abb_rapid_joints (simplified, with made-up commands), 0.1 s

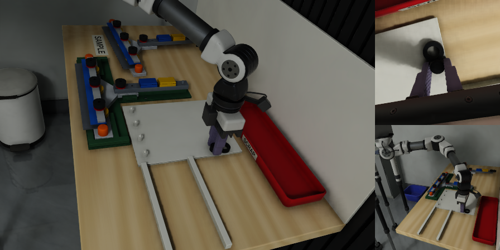R joints -29 95 108 82 81 73 -51, 814 -103 14, -1 -2 -100, 1 -100 2, 23. Torso joints 640. Base. Camera 512 -601 536, 31 71 -64, 95 -29 15
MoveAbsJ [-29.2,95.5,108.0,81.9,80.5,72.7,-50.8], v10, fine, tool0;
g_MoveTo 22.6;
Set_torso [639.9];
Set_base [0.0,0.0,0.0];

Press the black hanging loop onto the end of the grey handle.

MoveAbsJ [-29.4,96.3,107.4,82.4,79.9,73.4,-50.8], v40, fine, tool0;
g_MoveTo 12.8;
Set_base [-0.1,0.0,0.0];
